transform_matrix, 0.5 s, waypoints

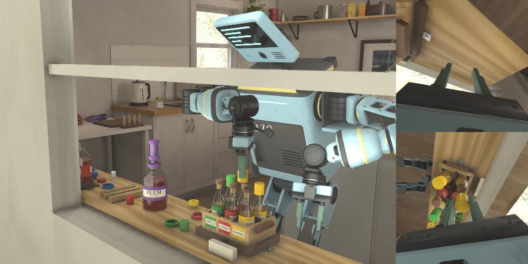R 455 130 246, -1 1 -100, 87 50 -1, 31. L 384 328 110, 29 11 -95, -33 94 0, 48. Base. Camera 1441 919 599, -69 -70 -18, -71 70 0
right matrix: -0.495 0.869 -0.012 0.455 0.869 0.495 0.009 0.130 0.014 -0.006 -1.000 0.246; gripper: 0.031
left matrix: -0.896 -0.335 0.292 0.384 -0.317 0.942 0.108 0.328 -0.311 0.005 -0.950 0.110; gripper: 0.048
base: 0.000 0.000 0.000

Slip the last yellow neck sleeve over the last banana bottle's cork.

right matrix: -0.495 0.869 -0.012 0.449 0.869 0.495 0.009 0.143 0.014 -0.006 -1.000 0.226; gripper: 0.029
